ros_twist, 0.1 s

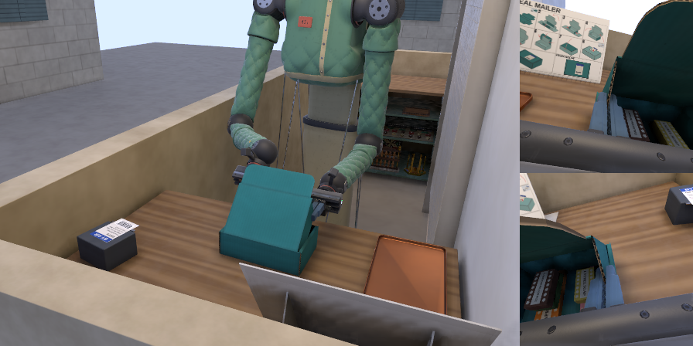R 826 82 125, 86 10 -50, 12 -99 2, 2. L 793 306 128, 99 8 -8, 8 -100 -2, 2. Base. Camera 1795 709 709, -80 -46 -39, -51 86 2

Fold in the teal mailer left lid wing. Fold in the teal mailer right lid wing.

right_twist: {linear: {x: 0.001, y: -0.004, z: -0.001}, angular: {x: 0.00, y: 0.00, z: 0.00}}
right_gripper: {position: 0.000}
left_twist: {linear: {x: 0.001, y: -0.004, z: 0.000}, angular: {x: 0.00, y: 0.00, z: 0.00}}
left_gripper: {position: 0.000}
cmd_vel: {linear: {x: 0.000, y: 0.000}, angular: {z: 0.00}}
